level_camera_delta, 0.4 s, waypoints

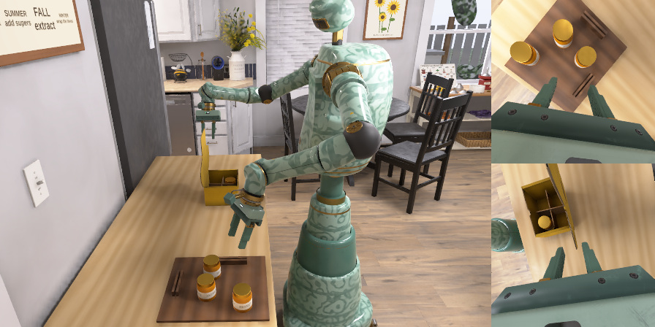R -188 504 1511, -2 93 -38, -100 -1 3, 34. L -41 602 841, -33 93 -15, -45 -2 89, 59. Base. Camera 1597, -1 39 92, 100 3 0

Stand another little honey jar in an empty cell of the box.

R500500500 L513499364499485500503 B500500500
